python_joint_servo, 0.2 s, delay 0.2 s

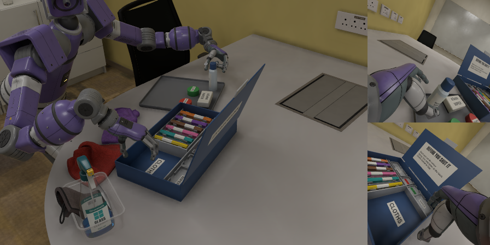R joints 52 56 3 113 62 -81 4, 523 -346 133, 8 1 -100, 96 26 8, 72, tips 15 3 124, 21 90 126, 4 91 125, -13 91 121. L joints 65 49 -8 57 111 -74 -7, 581 361 85, -3 -88 -47, -100 4 0, 45, tips 15 -6 124, 15 -88 125, 7 -44 74, -10 -40 66. Torso joints 317. Base. Camera 966 -1147 847, -28 78 -56, 95 32 -4
right.servo_j([0.903, 0.977, 0.054, 1.966, 1.075, -1.406, 0.072])
right.gripper.move(0.072)
right.move_thumb(0.015, 0.003, 0.124)
right.move_index(0.021, 0.090, 0.126)
right.move_middle(0.004, 0.091, 0.125)
right.move_ring(-0.013, 0.091, 0.121)
left.servo_j([1.141, 0.852, -0.134, 0.988, 1.931, -1.296, -0.131])
left.gripper.move(0.045)
left.move_thumb(0.015, -0.006, 0.124)
left.move_index(0.015, -0.088, 0.125)
left.move_middle(0.007, -0.044, 0.074)
left.move_ring(-0.010, -0.040, 0.066)
torso.move(0.317)
base.move(0.000, 0.000, 0.000)

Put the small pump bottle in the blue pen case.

right.move_middle(0.004, 0.090, 0.125)
left.servo_j([1.104, 0.843, -0.129, 1.040, 1.925, -1.262, -0.111])
left.gripper.move(0.041)
left.move_thumb(0.015, -0.010, 0.124)
left.move_index(0.015, -0.083, 0.125)
left.move_middle(0.007, -0.044, 0.073)
left.move_ring(-0.010, -0.041, 0.066)
